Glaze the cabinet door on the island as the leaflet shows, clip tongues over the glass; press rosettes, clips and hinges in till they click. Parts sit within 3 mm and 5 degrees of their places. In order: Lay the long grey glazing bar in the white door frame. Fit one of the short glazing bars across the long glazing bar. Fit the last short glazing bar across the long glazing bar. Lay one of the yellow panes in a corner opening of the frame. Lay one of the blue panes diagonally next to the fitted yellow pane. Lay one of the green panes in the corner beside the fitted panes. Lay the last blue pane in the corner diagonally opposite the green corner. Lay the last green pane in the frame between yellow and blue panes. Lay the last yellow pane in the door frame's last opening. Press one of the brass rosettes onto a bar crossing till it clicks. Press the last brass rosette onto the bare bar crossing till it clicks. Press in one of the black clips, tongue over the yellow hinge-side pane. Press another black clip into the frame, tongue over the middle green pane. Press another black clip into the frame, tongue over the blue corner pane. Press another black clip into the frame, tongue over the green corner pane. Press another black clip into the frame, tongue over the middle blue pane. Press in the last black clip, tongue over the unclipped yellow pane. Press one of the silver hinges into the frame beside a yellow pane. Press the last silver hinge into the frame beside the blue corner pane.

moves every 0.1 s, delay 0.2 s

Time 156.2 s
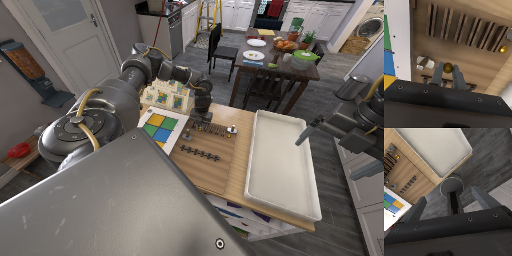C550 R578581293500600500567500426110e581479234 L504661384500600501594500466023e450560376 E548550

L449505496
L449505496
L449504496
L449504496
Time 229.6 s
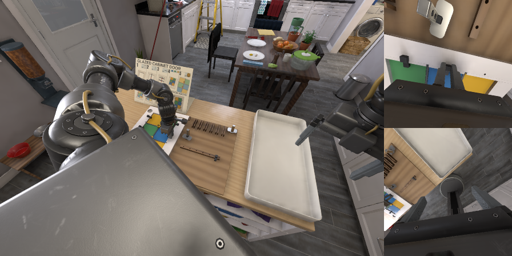C550 R578581293500600500567500426110e581478234 L467676381499600501466500406013e424566369 E548550

hold
hold
hold
hold
hold
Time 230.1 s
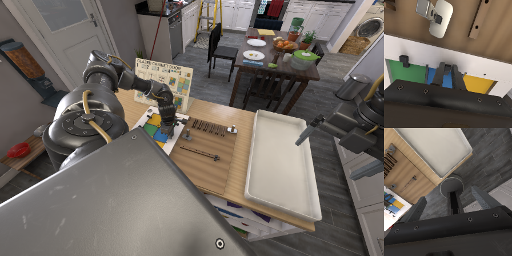C550 R578581293500600500567500426110e581479234 L467676381499600500466500406024e424566369 E548550

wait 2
L500492500
L501486499500499500500
L509485495500494500500
L518489491500488500500
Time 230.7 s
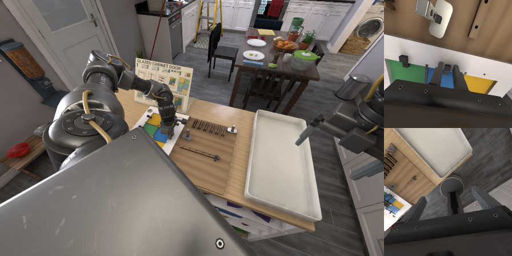C550 R578581293500600500567500426110e581478234 L467674381500600500466500406024e422564369 E548550

L524493488499484500500
L526496486499481500500
L527497486500481500500
L526498487500482500500
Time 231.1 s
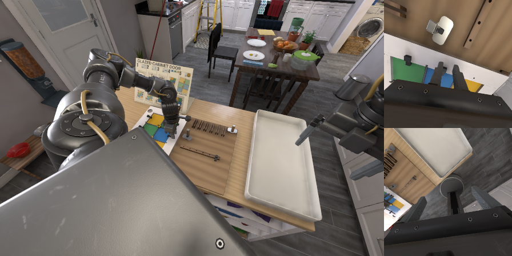C550 R578581293500600500567500426110e581479234 L475670377500600500484500401024e427565371 E548550

L526499486500482500500
L526499486500481500500
L526499486500481500500
L527499486500482500500
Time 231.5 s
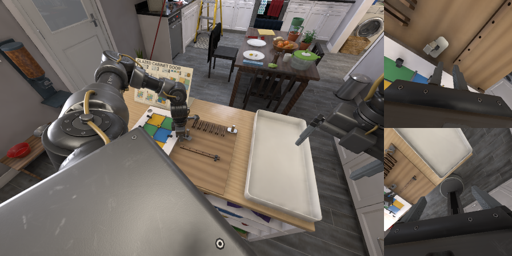C550 R578581293500600500567500426110e581479234 L486670371500600500512500401024e436568373 E548550

L526499486500482500500e526503504
L526499487500481500500
L526498487500481500500
L526499486500481500500
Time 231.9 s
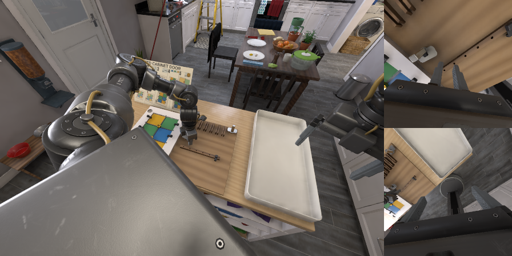C550 R578581293500600500567500426110e581479234 L497669365500600500538500408024e447570374 E548550

L526499486500482500500
L526499486500482500500
L526499487500482500500
L526499486500482500500
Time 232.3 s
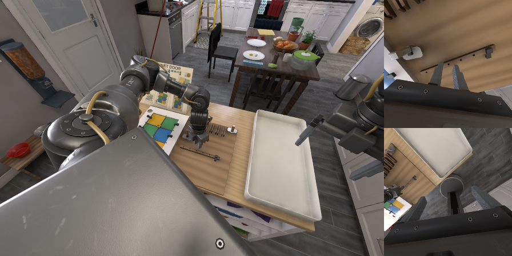C550 R578581293500600500567500426110e581479234 L509669360500600500562500422024e458573374 E548550

L526499486500481500500
L526500486500481500500
L526501486500481500500
L526502487500482500500e531500495
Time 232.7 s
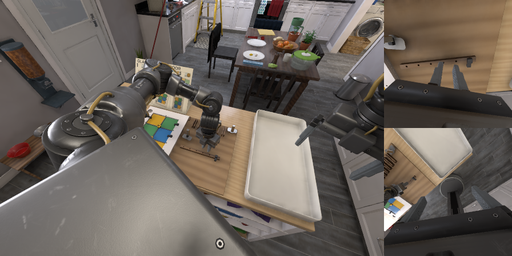C550 R578581293500600500567500426110e581479234 L520669354500600500581500442024e469576373 E548550

L521503489500485500500e528495496
L516505492500489500500e520498496
L508506496
L502506498
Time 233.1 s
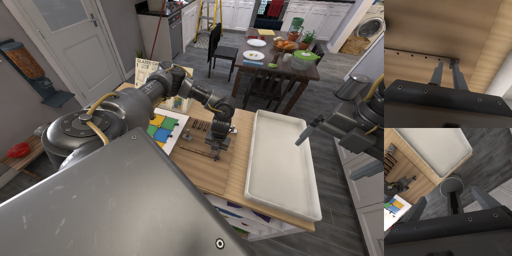C550 R578581293500600500567500426110e580479234 L530670349500600500593500465024e480576371 E548550

L499504500
hold
L500501500
hold
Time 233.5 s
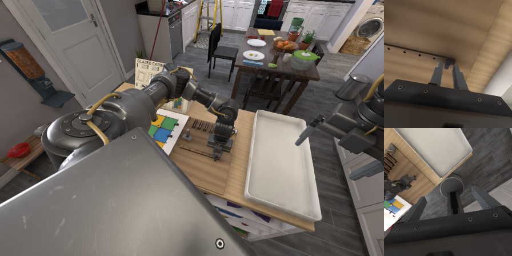C550 R578581293500600500567500426110e581479234 L531672348500600500594500465024e481577371 E548550

hold
hold
hold
Re498504497 L500504500
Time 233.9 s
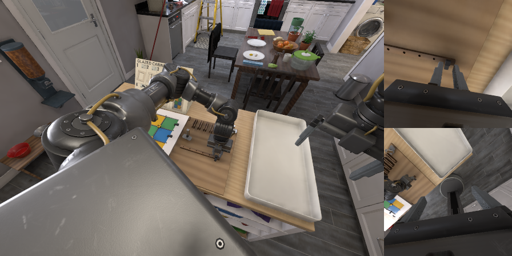C550 R578581293500600500567500426110e581479234 L531672348500600500594500465024e481577371 E548550

L500508501
L500510501500501500500
L501510501
L501510500500501500500
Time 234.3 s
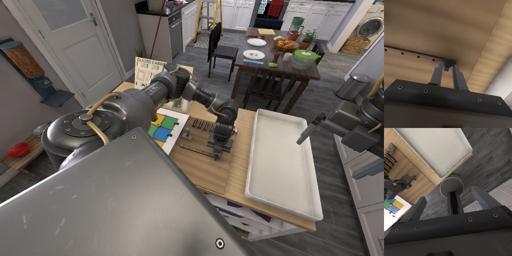C550 R578579293500600500567500426110e580478234 L531674349500600500593500464024e481577370 E548550

L501506500
hold
hold
L500500500500500500476
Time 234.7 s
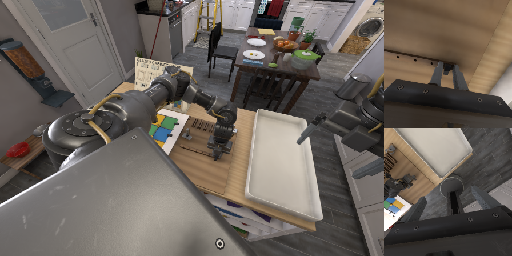C550 R578580293500600500567500426110e580478234 L531676349500600500593500464024e481579370 E548550

hold
hold
L500500499
hold
hold
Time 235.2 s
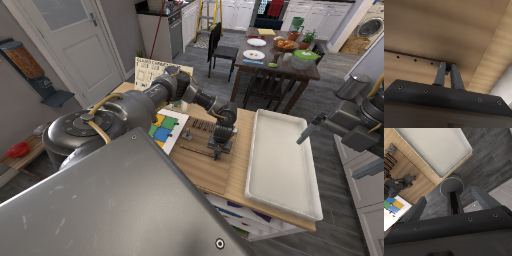C550 R578580293500600500567500426110e580478234 L531676349500600500593500464013e482579370 E548550

L500498499
L500495499
L500492500
L500490500
L500488500
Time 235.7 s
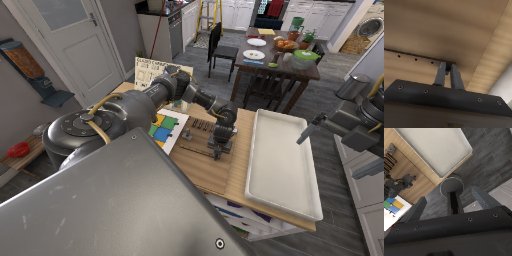C550 R578580293500600500567500426110e580478234 L531674348500600500593500464013e481578370 E548550

L499486500500501500500
L490487501500506500500
L481490503500512500500
L473494504500516500500
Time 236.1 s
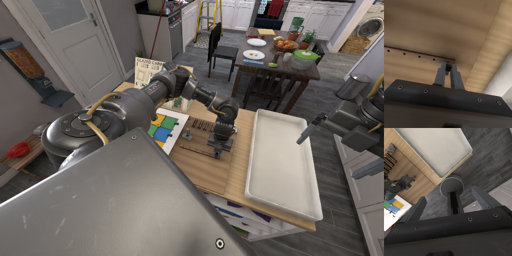C550 R578580293500600500567500426110e580478234 L529669349500600500592500461013e479575372 E548550

L470496504500518500500
L469498504500519500500
L470499504500519500500
L470499503500518501500
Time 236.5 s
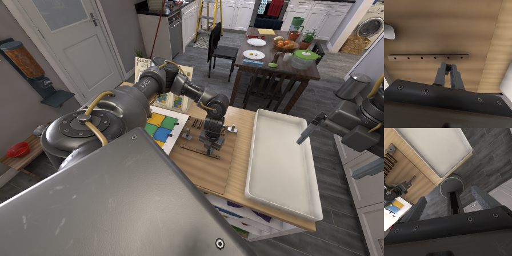C550 R578580293500600500567500426110e581478234 L518667350500600500579500439013e468572374 E548550

L470499503500518501500
L470500504500518500500
L470500504500518500500e471494500
L470500504500518500500e472493499
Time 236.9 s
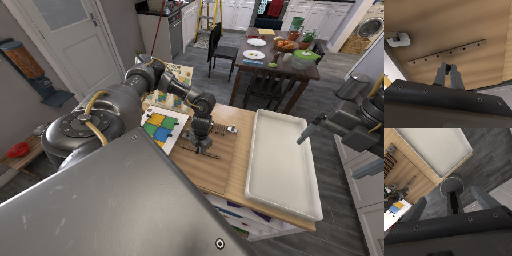C550 R578580293500600500567500426110e580478234 L505667352500600500559500420013e455571375 E548550

L470499504500519500500e470493498
L470500503500519500500e469494497
L471500503500518500500
L471499504500518500500
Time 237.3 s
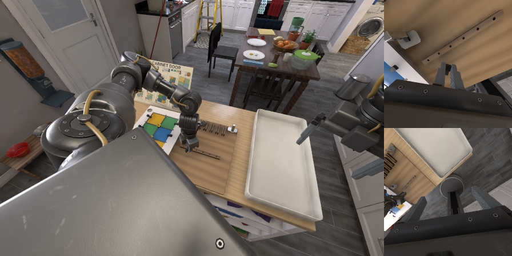C550 R578580293500600500567500426110e580478234 L492667354500600500535500406013e443568374 E548550

L470499504500519500500
L469500504500519500500
L470500504500518500500
L470500504500518500500
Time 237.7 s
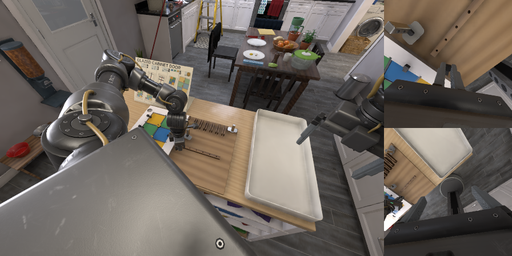C550 R578580293500600500567500426110e580478234 L479667355500600500508500400013e429566371 E548550

L470500503500518500500
L470501503500518500500
L472503504500518500500
L477505503500515500500
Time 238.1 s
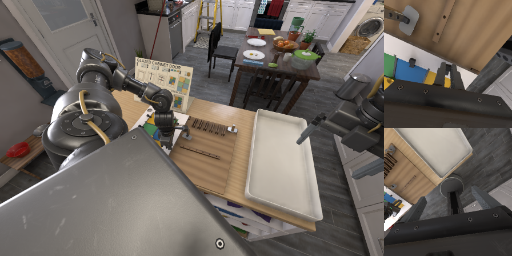C550 R578580293500600500567500426110e580478234 L465667357500600500478500402013e417563367 E548550

L484507502500510500500
L492507501500505500500
L498506501
L500504500
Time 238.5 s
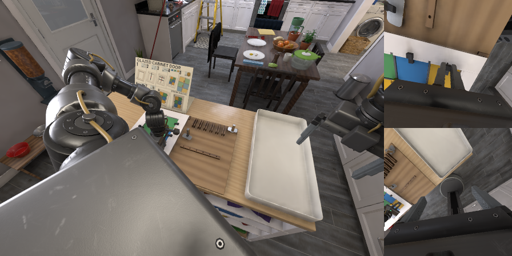C550 R578580293500600500567500426110e581478234 L459670358500600500466500406013e411562364 E548550

L500502500
hold
hold
L501500499
hold
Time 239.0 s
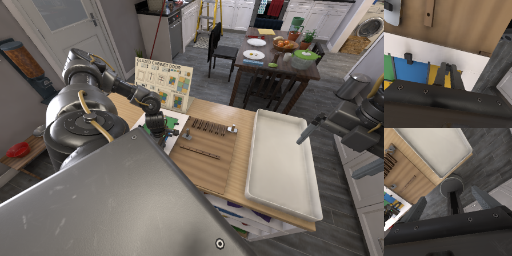C550 R578580293500600500567500426110e580478234 L459671358500600500466500406013e411562364 E548550

hold
L500500500
hold
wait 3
L500500500
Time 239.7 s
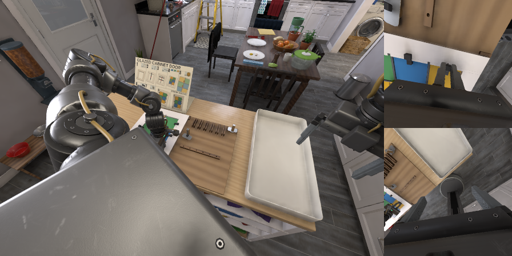C550 R578580293500600500567500426110e580478234 L459671358500600500466500406013e412562364 E548550

L500502500
L500504499
L500504499
L499505500
L499505500
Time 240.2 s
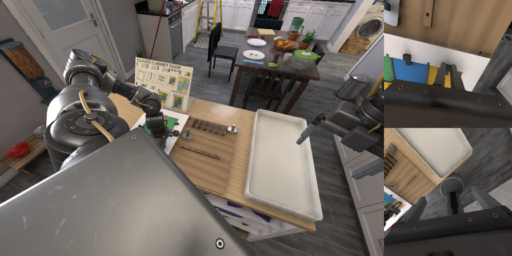C550 R578580293500600500567500426110e580478234 L459672358500600500466500406013e412563364 E548550

L500505499
L500505499
L500505499
L500507499
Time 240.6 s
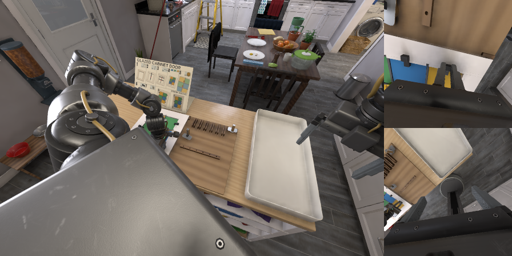C550 R578580293500600500567500426110e580478234 L459674358500600500466500406013e413564364 E548550

L500509499
L500511499499501500500
L500501501500500500500
L500501500499500500500
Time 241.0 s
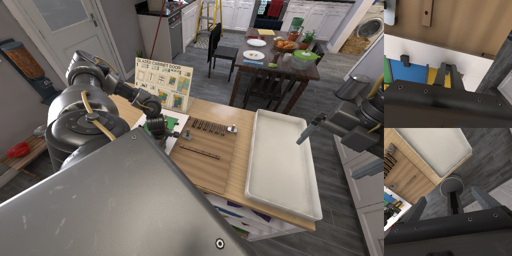C550 R578580293500600500567500426110e580478235 L459675359500600501466501406013e413564365 E548550

hold
hold
hold
hold
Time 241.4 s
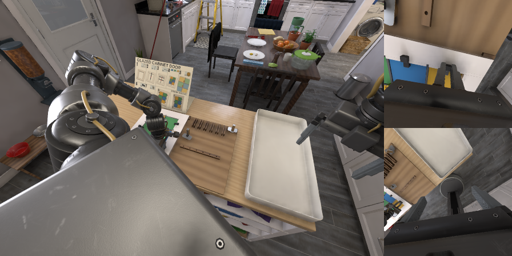C550 R578580293500600500567500426110e580478234 L459674358500600500466500406013e413564364 E548550

L500500499
L500500500500500500511
hold
hold
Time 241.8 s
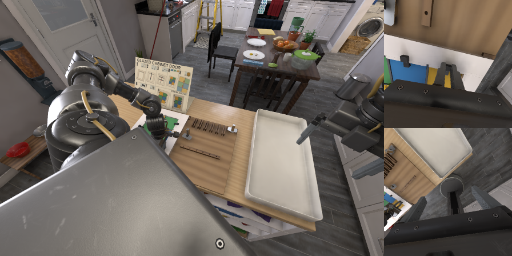C550 R578580293500600500567500426110e580478234 L459674358500600500466500406017e413564364 E548550

L500499499
hold
hold
hold
